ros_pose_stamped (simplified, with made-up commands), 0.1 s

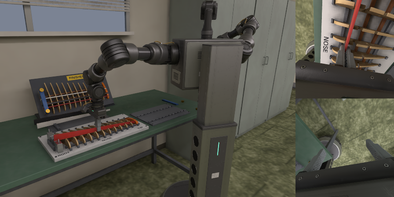R 492 -390 1027, 0 0 -100, 13 -99 0, 110. L 3 627 884, -1 1 -100, 91 41 0, 3. Base. Camera -1100 656 1383, 92 -25 -29, -26 -96 0
right_pose: {position: {x: 0.4923, y: -0.3901, z: 1.0265}, orientation: {x: -0.998, y: -0.065, z: 0.000, w: 0.001}}
right_gripper: {position: 0.1100}
left_pose: {position: {x: 0.0028, y: 0.6274, z: 0.8835}, orientation: {x: -0.543, y: -0.840, z: -0.004, w: 0.006}}
left_gripper: {position: 0.0029}
base: {forward: 0.0000, left: 0.0000, turn_left: 0.000}

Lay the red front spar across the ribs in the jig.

right_pose: {position: {x: 0.4926, y: -0.3863, z: 1.0288}, orientation: {x: -0.998, y: -0.065, z: 0.000, w: -0.001}}
left_pose: {position: {x: 0.0029, y: 0.6274, z: 0.8666}, orientation: {x: -0.543, y: -0.840, z: 0.000, w: 0.005}}
left_gripper: {position: 0.0180}
